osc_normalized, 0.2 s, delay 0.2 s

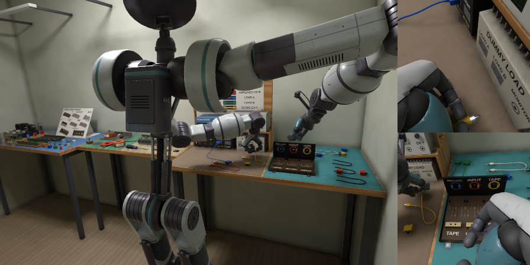R 414 -412 1045, -16 57 -80, 94 -17 -31, 10, tips 24 37 134, 26 79 135, 9 54 92. L 712 -198 872, 36 -40 -84, -3 -91 42, 0, tips 25 -44 133, 27 -70 136, 8 -56 78. Base. Camera -743 -476 1383, 88 41 -24, 41 -91 -6

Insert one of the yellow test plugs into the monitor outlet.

[0.000, 0.000, 0.000, 0.000, 0.000, 0.000, 0.83, 0.000, 0.000, 0.000, 0.000, 0.000, 0.000, 0.000, 0.000, 0.000, 0.108, -0.018, 0.017, 0.006, 0.059, -0.021, 1.00, -0.003, -0.011, -0.003, -0.001, 0.009, -0.007, 0.000, 0.000, 0.000, 0.000, 0.000, 0.000]
